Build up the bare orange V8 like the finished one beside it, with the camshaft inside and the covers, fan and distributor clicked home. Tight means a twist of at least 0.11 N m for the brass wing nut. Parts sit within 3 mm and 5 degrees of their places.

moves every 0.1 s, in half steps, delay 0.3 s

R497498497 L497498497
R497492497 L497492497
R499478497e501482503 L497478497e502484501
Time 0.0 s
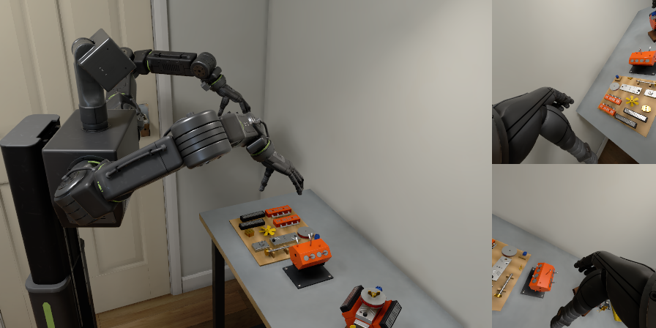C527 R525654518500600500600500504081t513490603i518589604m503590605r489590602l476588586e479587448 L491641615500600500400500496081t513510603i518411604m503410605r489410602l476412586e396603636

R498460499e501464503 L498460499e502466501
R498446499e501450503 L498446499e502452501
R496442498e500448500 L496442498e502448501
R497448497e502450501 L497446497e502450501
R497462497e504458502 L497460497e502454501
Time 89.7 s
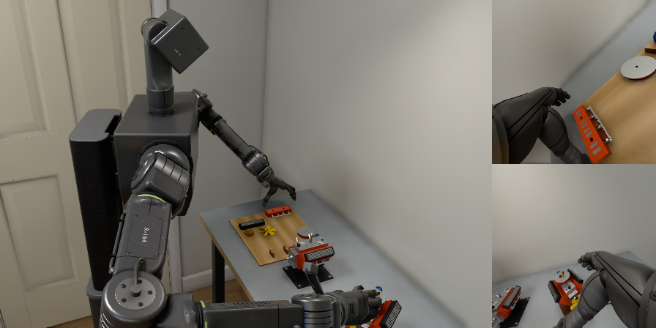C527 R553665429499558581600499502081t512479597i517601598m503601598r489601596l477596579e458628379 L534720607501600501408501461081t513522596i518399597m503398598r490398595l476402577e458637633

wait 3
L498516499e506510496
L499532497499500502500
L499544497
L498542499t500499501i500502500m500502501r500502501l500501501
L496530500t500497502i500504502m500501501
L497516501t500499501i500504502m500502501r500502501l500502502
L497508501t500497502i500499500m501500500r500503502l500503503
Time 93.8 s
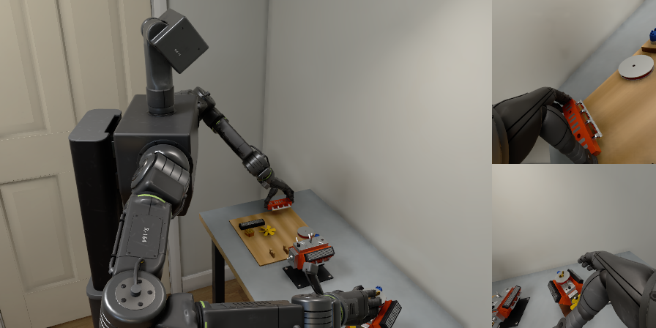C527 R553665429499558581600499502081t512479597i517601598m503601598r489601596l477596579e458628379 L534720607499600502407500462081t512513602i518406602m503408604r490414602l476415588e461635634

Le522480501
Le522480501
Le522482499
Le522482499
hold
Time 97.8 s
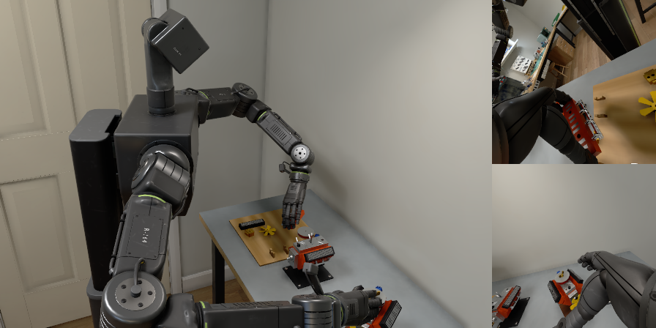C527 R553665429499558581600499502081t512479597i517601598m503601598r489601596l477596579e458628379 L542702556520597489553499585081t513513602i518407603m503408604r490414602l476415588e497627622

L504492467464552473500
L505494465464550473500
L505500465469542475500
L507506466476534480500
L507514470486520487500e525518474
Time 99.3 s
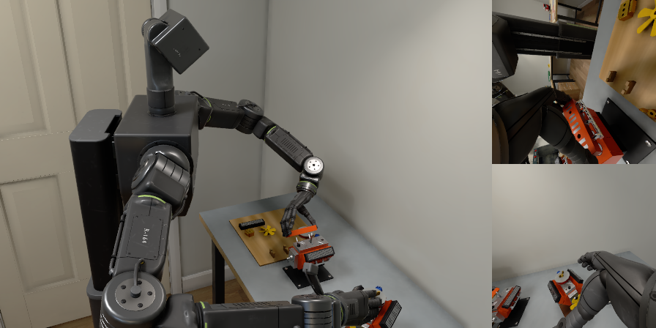C527 R553665429499558581600499502081t512479597i517601598m503601598r489601596l477596579e458628379 L545703539526574438592501540081t513513602i518408603m504409604r490414602l476415588e502639614

L502508496496500498500
L502508495
L501506492
L501506494
L500504496
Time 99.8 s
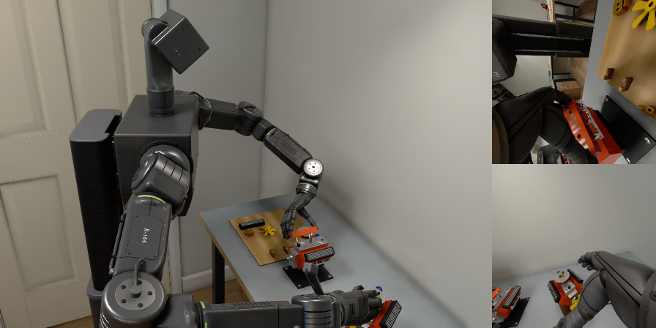C527 R553665429499558581600499502081t512479597i517601598m503601598r489601596l477596579e458628379 L546704539528571435592500540081t512513602i518408603m504409604r490414602l476415588e501641614

hold
hold
hold
L500506496
L502512490502498501500
L504516486
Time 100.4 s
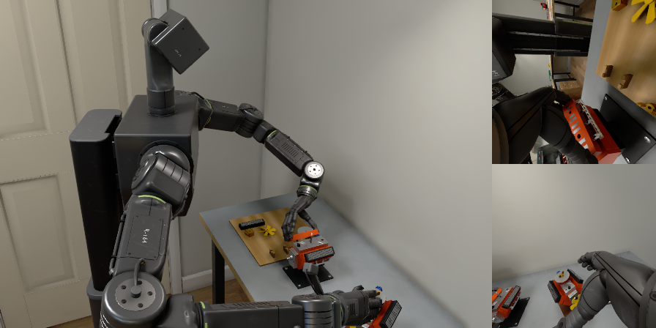C527 R553665429499558581600499502081t512479597i517601598m503601598r489601596l477596579e458628379 L546705538528570435592500540081t512513602i518408603m504409604r490414602l476415588e502642613

L505514489
L503508493t500491502i499515504m499505501
hold
hold
hold
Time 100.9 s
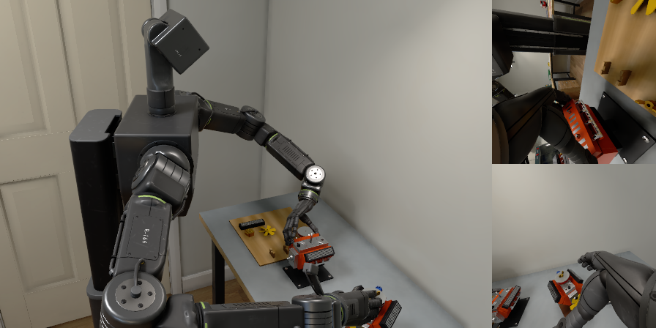C527 R553665429499558581600499502081t512479597i517601598m503601598r489601596l477596579e458628379 L547708535528571435591501540081t512513602i518408603m504409604r490414602l476415588e504644611

hold
Lt500496501i500507502m500502500
Lt499500500i500501500m500500501l500499500
Lt500501499i500499499m500499499r500499500
L497498501t500502499i500499499m500499499r500498500l500499499
L493488510t500502499i500498499m500498498r500497500l500498499
L488476523t500503498i500497498m500497498r500496500l500497499
L482462536t499506496i500494496m500492495r500489495l500492495
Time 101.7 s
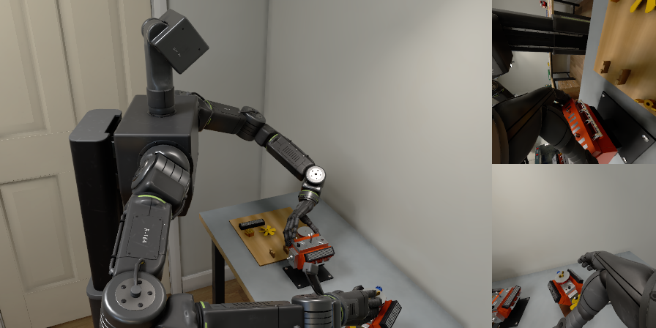C527 R553665429499558581600499502081t512479597i517601598m503601598r489601596l477596579e458628379 L548708535528571436591500540081t512515601i518406602m503407604r490413602l476415587e504644610

L479454543t499505497l500489492e474466539
L479454541t500503498r500491494
L482462536m500499499
L488476521
L495488511
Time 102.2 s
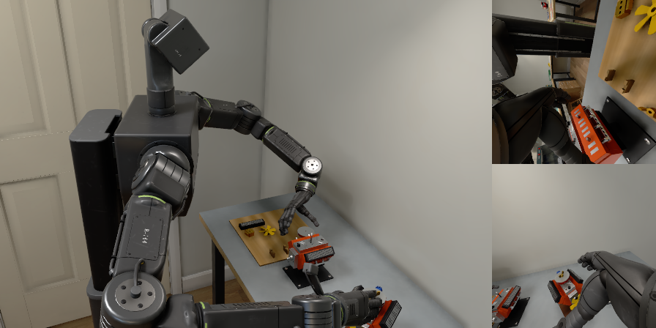C527 R553665429499558581600499502081t512479597i517601598m503601598r489601596l477596579e458628379 L545702541528571436591500541081t512521597i518400598m503400599r490402598l476406581e500640615

hold
hold
hold
hold
Lt501499501i499502502m500506502r500501501
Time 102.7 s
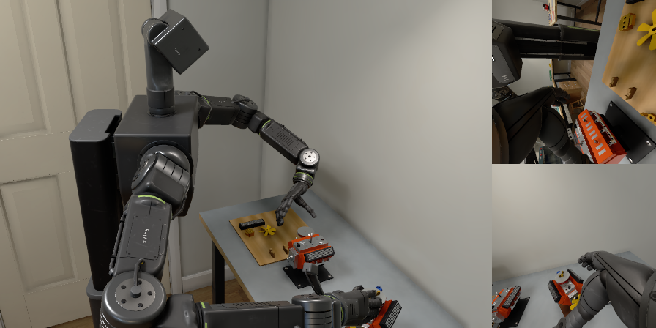C527 R553665429499558581600499502081t512479597i517601598m503601598r489601596l477596579e458628379 L543698545528571436591500541081t512521597i518400597m503399598r490399595l476403578e497637619

Lt501496503i497505504m500531501r500520505l500506504
Lt501493505i496509506m501555484r500553495l502532511
Lt501491505i496510505m502554466r501563471l505558496
Lr502545457l506557469
Lt499495502m500512478l504532462
Lm500503492
Lm500501495l500500493
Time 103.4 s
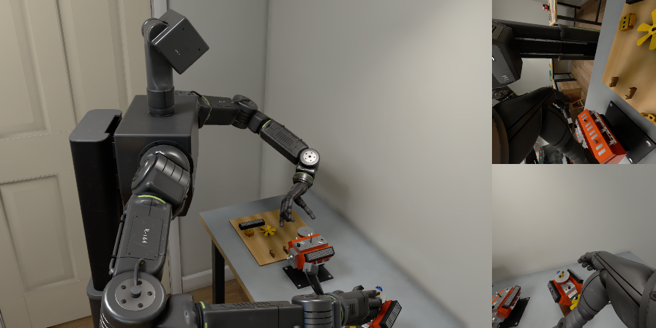C527 R553665429499558581600499502081t512479597i517601598m503601598r489601596l477596579e458628379 L543698545528571436591501540073t513515601i514407603m504452585r490449591l478435590e497637619

L497498501500498500500t500497501i500503501r500500498l501500496
L503500503503494503500t500492501i499508501
L509504509509488509500t500489501i499511501
L519510515517478516500t500489500i500512500
L528514521524470524500t500488500i500512500
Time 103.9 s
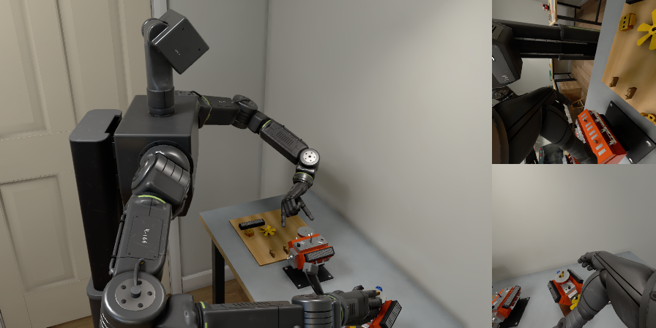C527 R553665429499558581600499502081t512479597i517601598m503601598r489601596l477596579e458628379 L543698545528571436591501541060t512510603i513411604m505463563r491466557l482467552e497637619

L534516526528464530500t500488500i500513500
L538516528532460532500t500487500i500513500
L540518529533458534500t500498500i500502500e532484477
L540518529535456535500t501494500i501505500m500500499r500500499l500500499
L542518529535456533500t500499500i500503500m500500501r501500500l500500501
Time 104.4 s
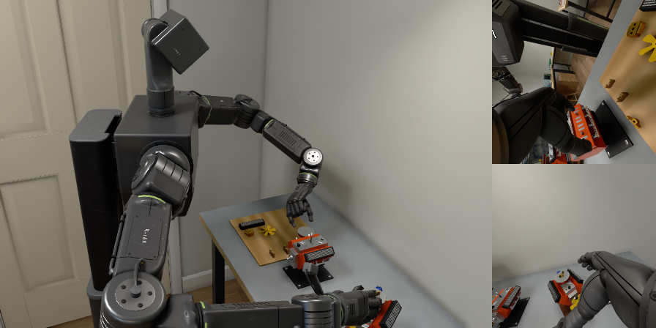C527 R553665429499558581600499502081t512479597i517601598m503601598r489601596l477596579e458628379 L548700549527582451583506556034t512493604i512430605m505463562r491466556l482467550e500636618

L542520529534458533500t500497500m500500501l500500501
L542518528532460532500i499500500m500500501
L539520526530462531500t500494499i500506499m500500499r500500499l500500499
L530526520524468524500t500498500i500501500m500500499r499500500l500500499
L519532515519478517500t500497500i500503500
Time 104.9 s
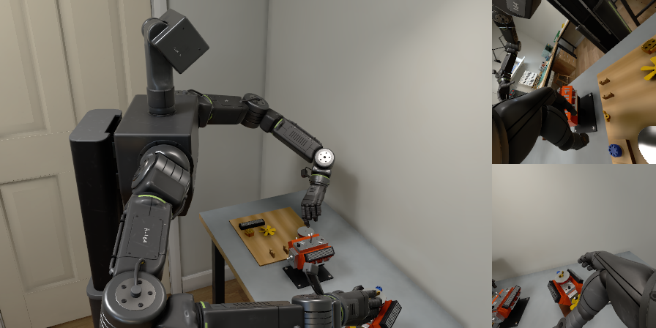C527 R553665429499558581600499502081t512479597i517601598m503601598r489601596l477596579e458628379 L557705556515597481558507581022t513486605i513438605m505463563r492466555l482467550e507633612

L509536509511488509500t500500501i500498500m500500501
L502534505i500499500
L499524502
Le503502493
L497502501t500500499
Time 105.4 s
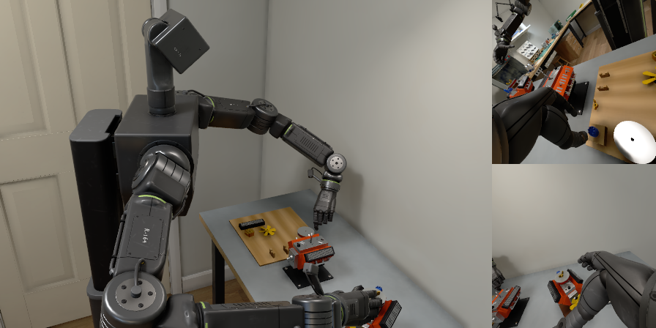C527 R553665429499558581600499502081t512479597i517601598m503601598r489601596l477596579e458628379 L563712560499600499538501592018t513482605i513440605m505463562r491466555l482467550e513635604

hold
hold
L498514504499500497500
L498530505
L498542505
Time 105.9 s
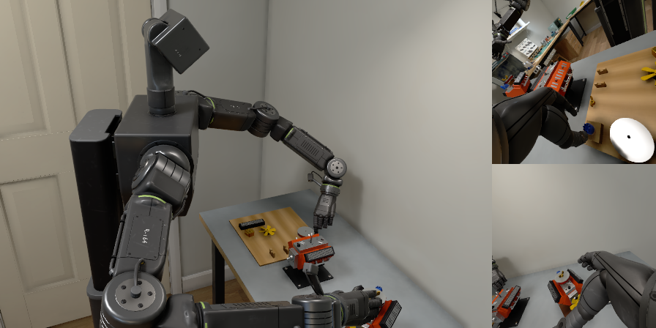C527 R553665429499558581600499502081t512479597i517601598m503601598r489601596l477596579e458628379 L563715561498600500538500593018t513482604i513439605m505464563r491466555l482467550e514636602

L497542501t500499500i500501500
L497530501t500496500i500504500m500500499r500500499
L497516501t500499500i500501500m500500499r501500500
Lt500499500i500501500
L497502501t500495499i500505499m500500499r500500499l500500499
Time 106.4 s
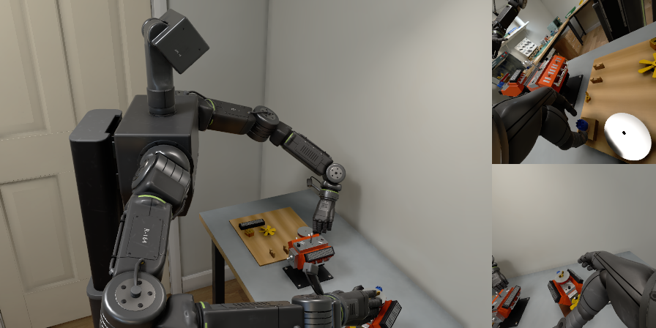C527 R553665429499558581600499502081t512479597i517601598m503601598r489601596l477596579e458628379 L563721561499600500538501593018t513482604i513439605m505464563r491466555l482467550e514640600

Lt500497500i500504500m500500501r499500500l500500501
Lt500497500l500500501
Lt500498501i500502501r500500501
Lt500499500i500501500
Lt500494499i501507498m500500498r500500498l500500498
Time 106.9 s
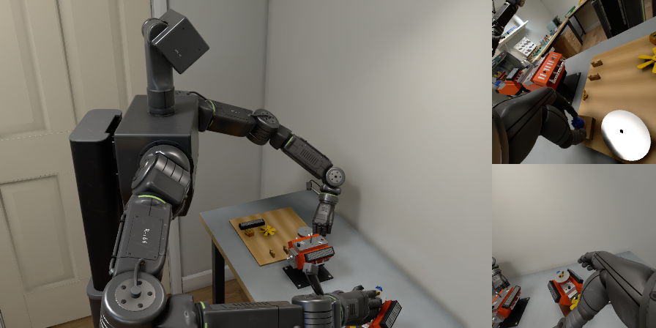C527 R553665429499558581600499502081t512479597i517601598m503601598r489601596l477596579e458628379 L563724561499600500538500593011t513478604i513444605m505464561r492466555l482467549e514642599

Lt500497500i500503500m500499500r501500500l501500500
Lt500498500i500503500m500500499r500500499
Lt500495499i500506499m500500498r500500499l500500499
L499500502499500497500r500500497l500500498
Lt500493498i501508498m500500497
Lt500493498i501507498m500500497r500500498l501500498
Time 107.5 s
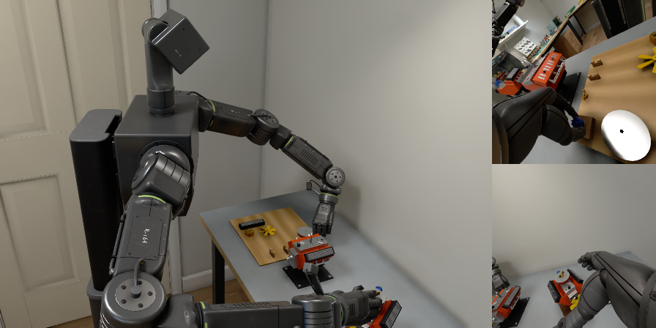C527 R553665429499558581600499502081t512479597i517601598m503601598r489601596l477596579e458628379 L563724561499600500538500593007t513475604i513447605m505463562r492466555l482467550e514642599

L497496501r500500498l501500498
L497482501m500500497r500500498
L497464501
L497452501m500500498r500499498l500500498e500468520
L497452501e502468516
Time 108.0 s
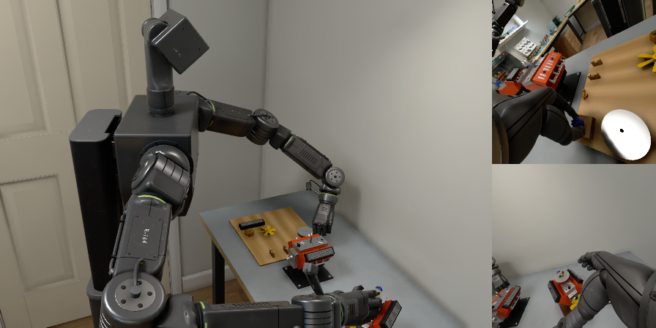C527 R553665429499558581600499502081t512479597i517601598m503601598r489601596l477596579e458628379 L563724561501600500538500593006t513474604i513448605m505463558r492466552l483467547e514642599

L497466501
hold
Lm500499499r499499499l500499499
hold
hold
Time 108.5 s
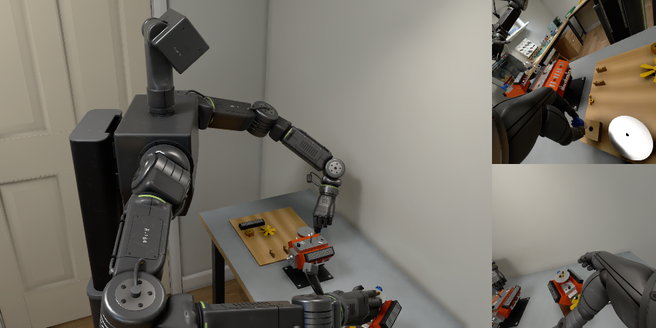C527 R553665429499558581600499502081t512479597i517601598m503601598r489601596l477596579e458628379 L563716561501600500538500593006t513474604i513448605m505463555r492466549l483467545e513636603

L497484501
L497468497
L497456483
L496452465500502500500
L493448442500504500500
L491444422499506502500e522470481
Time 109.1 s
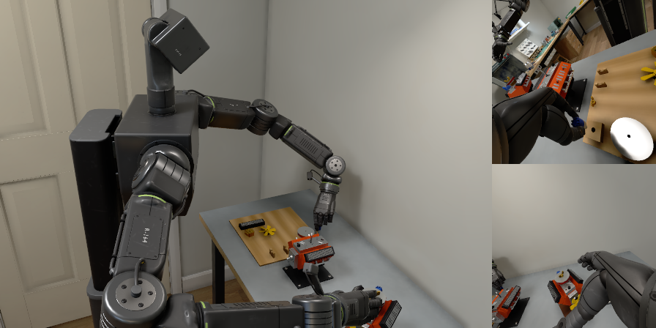C527 R553665429499558581600499502081t512479597i517601598m503601598r489601596l477596579e458628379 L563713561501600500538500593006t513474604i513448605m506462554r491465548l482466544e513635604

L490442410501506503500
L490440406501506503500
L489442407500508500500
L491446413
L492464431500506500500e523484464
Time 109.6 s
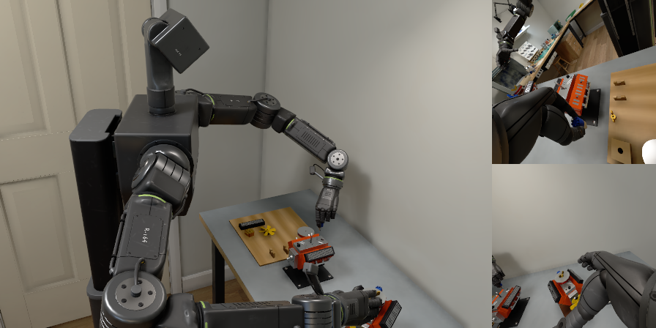C527 R553665429499558581600499502081t512479597i517601598m503601598r489601596l477596579e458628379 L562701548500600500541500591006t513474604i513448605m506462554r491465548l482466544e516629603

L494486449e519492467
L495508472
L496522489
L496520500
L497510503498500499500
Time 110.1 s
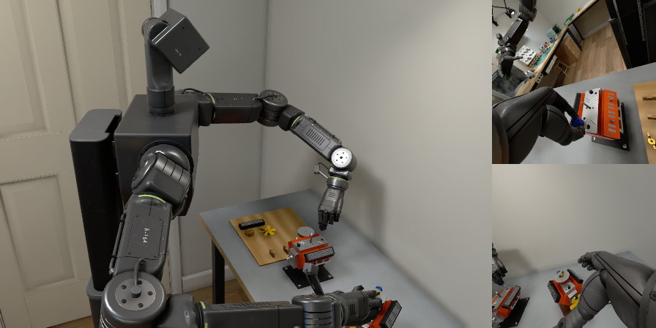C527 R553665429499558581600499502081t512479597i517601598m503601598r489601596l477596579e458628379 L561692530500600501545499589006t513474604i513448605m506462554r491465548l482466544e521624595

hold
hold
L498500504498494499500
L499504506498488499500
L499506508497482501500
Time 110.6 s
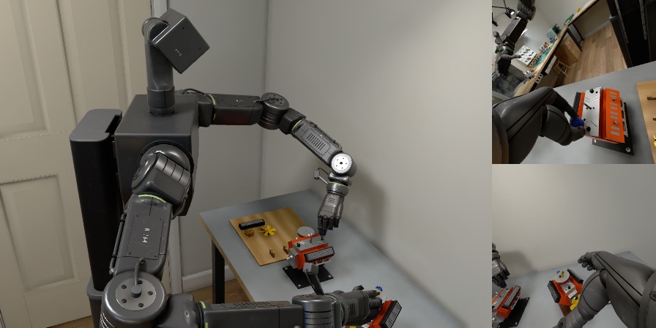C527 R553665429499558581600499502081t512479597i517601598m503601598r489601596l477596579e458628379 L561695528500600500545500589006t513474604i513448605m506462554r491465548l482466544e522626594

L499506508497482501500
L498508505
L498512504498494499500
L499514502
L499514502
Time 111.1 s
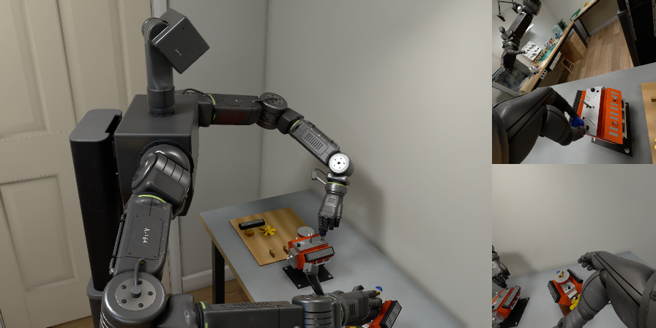C527 R553665429499558581600499502081t512479597i517601598m503601598r489601596l477596579e458628379 L561696529499600499537501593006t513474604i513448605m505462554r491465548l482466544e520627596

hold
L497504501
hold
hold
hold
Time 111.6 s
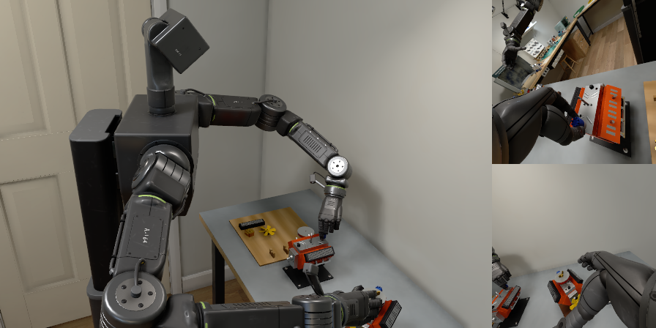C527 R553665429499558581600499502081t512479597i517601598m503601598r489601596l477596579e458628379 L561699529499600498534502594006t513474604i513448605m506462554r491465548l482466544e520629596

hold
L497500503
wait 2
Lt501497499i501504499
Lt501500500i500501500
Lt500501500i500499500
hold
Lt500501500i500499500
L498498504t500502500i500498500
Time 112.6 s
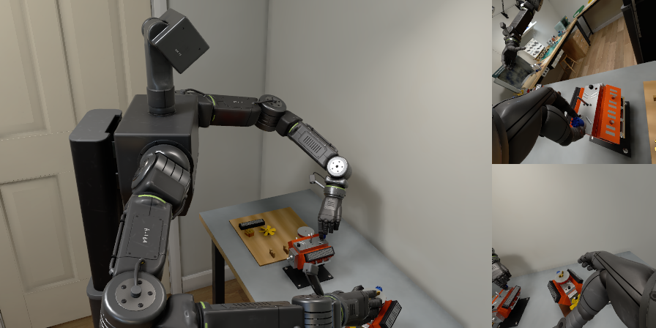C527 R553665429499558581600499502081t512479597i517601598m503601598r489601596l477596579e458628379 L561699529500600498534502594007t513475604i513448605m505462554r491465548l482466544e520629596

L498488504t500507500i500491500m500500502r500500502l500500501
L498476504i500492500m500501503l500501503
L500468509501500498500t500504500r500501505e502478505
L504470519503500499500m500500505l501502503
L507480527m500500505r500501504l501501502
L507494529
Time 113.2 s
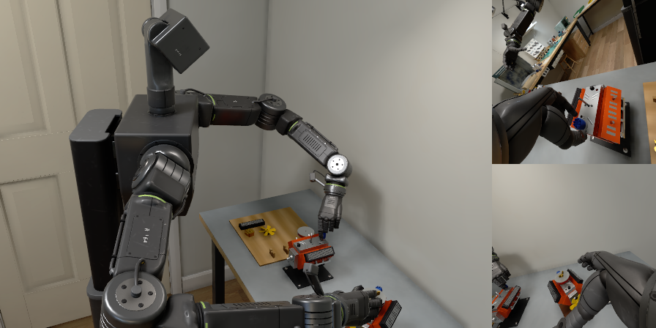C527 R553665429499558581600499502081t512479597i517601598m503601598r489601596l477596579e458628379 L561697530500600498534502594018t513482604i513440605m505463556r491465550l482467546e520628597

L505508522r500500502l500500501
L501518512m500500501
L500522504503500499500r500500501l500500501
L497526503
L498530504i499501500l500499501
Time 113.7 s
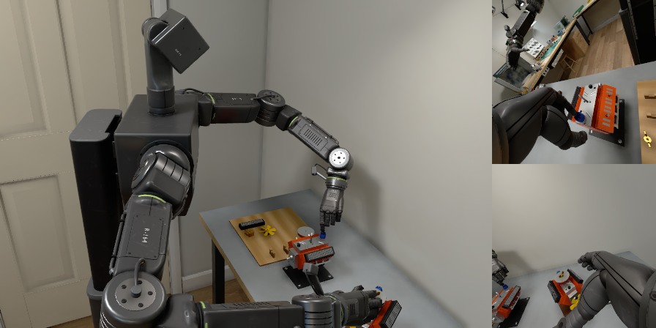C527 R553665429499558581600499502081t512479597i517601598m503601598r489601596l477596579e458628379 L563695535500600499534501594019t512482604i513438605m505463562r492466555l482468548e519625599

L498532505
L499532506
Li500498502
L501530507504500500500
Li500497503
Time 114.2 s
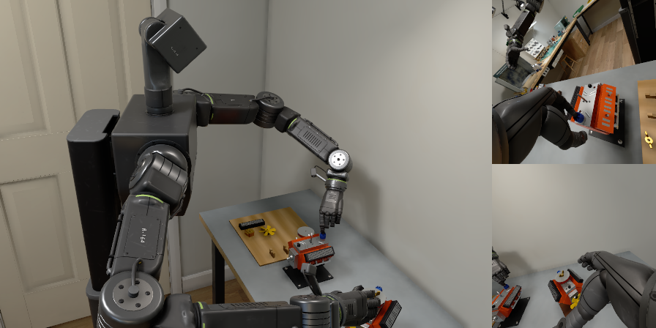C527 R552665429499558582600499502081t512479597i517601598m503601598r489601596l477596579e458627379 L562696534500600499534501594017t512482604i512441604m506463562r492466555l482467550e519627598

hold
L500530509i500496503
L500522509i500495502
L500514509
L499504506i500495501
L498492504e501484503
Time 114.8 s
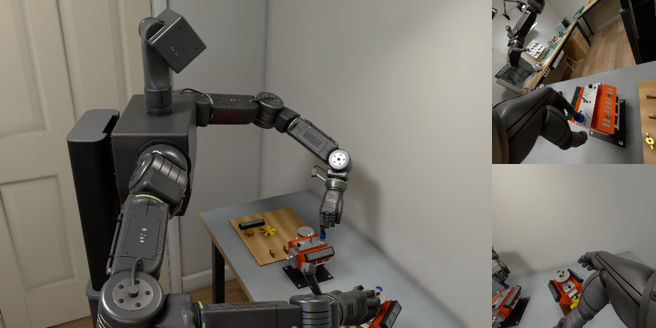C527 R552665429499558581600499502081t512479597i517601598m503601598r489601596l477596579e458627379 L562695534500600498534502594017t512482604i513441605m506463562r492466555l482467550e519627598

L497478503e504476502
L494466504t500502500i500496500
L483468514501494498500t500506500i500496499
L467484529500488500500i500497499
L451508551500480500500i500499499
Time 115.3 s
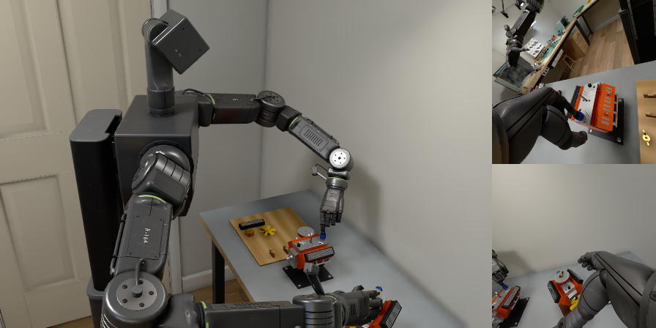C527 R553665429498558581600500502081t512479597i517601598m503601598r489601596l477596579e458628379 L563694535500600500534500594020t512482604i513436606m506463562r492466555l482467550e519625599

L438530566500474500500
L426544577500470500500
L418550582499468502500e418500580
L414550584499466502500
L414550584499466502500
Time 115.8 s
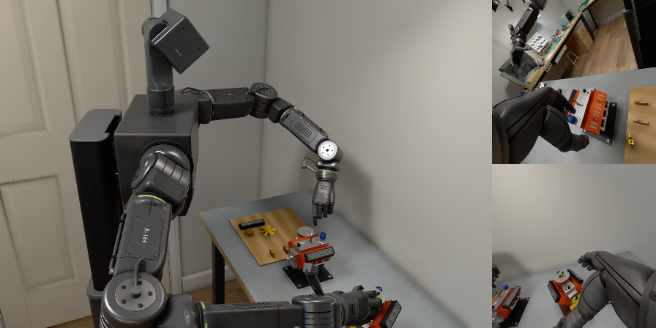C527 R553665429499558582600499502081t512479597i517601598m503601598r489601596l477596579e458628379 L556692542501600500524500597027t512488604i513433605m506463562r492466555l482467550e512622609

L414550584500466500500
L416552585500466500500
L418550582500466500500
L425548576500468500500
L441546559502476501500
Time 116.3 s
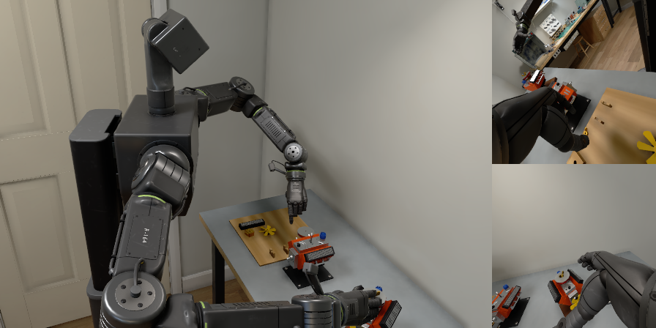C527 R553665429499558581600499502081t512479597i517601598m503601598r489601596l477596579e458628379 L538704560500600500499500600027t512488604i513433605m506463562r492466555l482467550e492623626

L459546539502484501500
L478544521
L491538509
L497526503
hold
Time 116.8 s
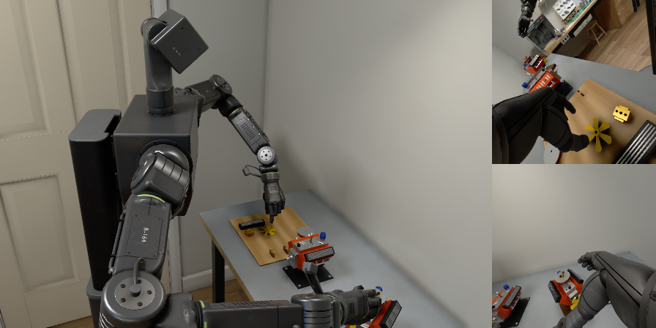C527 R552665429499558581600499502081t512479597i517601598m503601598r489601596l477596579e458628379 L523714575500600500478500597027t512488604i513433605m506463562r492466555l482467550e474624633

L498502499500500500500
hold
hold
hold
hold
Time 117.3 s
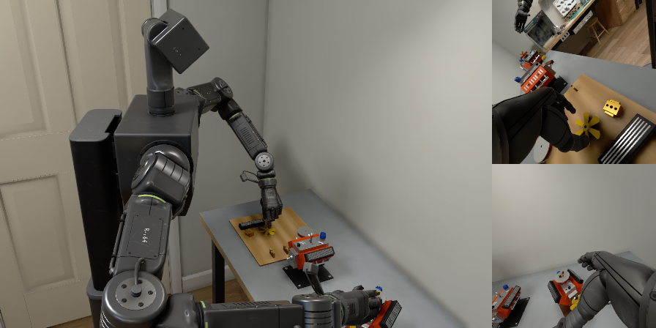C527 R553665429499558581600499502081t512479597i517601598m503601598r489601596l477596579e458628379 L522720576500600501476499597027t512488604i513433605m506463562r492466555l482467550e475626633

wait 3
L501516498
L503530497498498499500e522514490
L503542499
L500542500t500499500i500502500
L498530499t500495500i500504500
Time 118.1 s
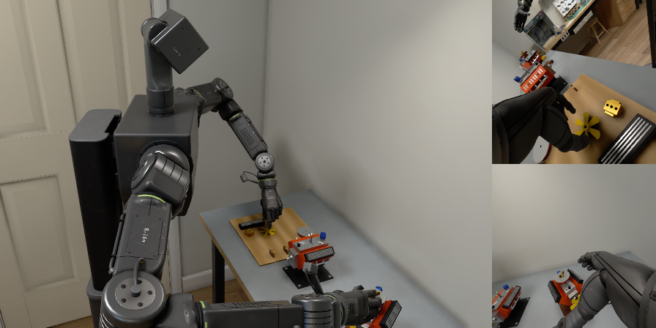C527 R553665429499558581600499502081t512479597i517601598m503601598r489601596l477596579e458628379 L522721576500600501476499597027t512488604i513433605m506463562r492466555l482467550e476627633

L498516499t500497500i500502500
L497506501i500502500
Lt501494499i501506499m500500499r500500498l500500499
Lt500497500i500504500m499500500r500501500l501500500
Lt500496500i500503500r500500499
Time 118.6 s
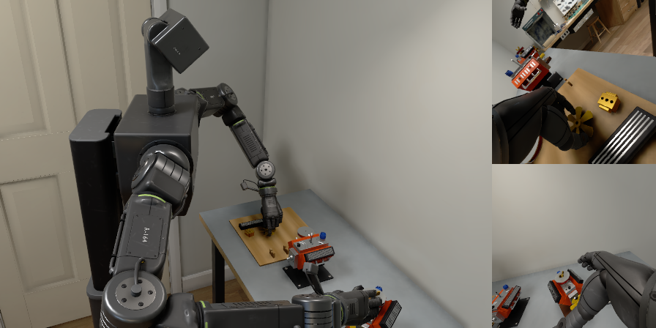C527 R553665429499558581600499502081t512479597i517601598m503601598r489601596l477596579e458628379 L523728576500600500476500597023t512485604i513436605m506463562r492466555l482467550e479631631

L498500499t500493499i500506499m500500498r500500498l500500498
Lt501492499i501508499l500500498
Lt501492499m500500497r500500497
Li500506499m500500497l501499498
Lt500493499i500507499r500500498
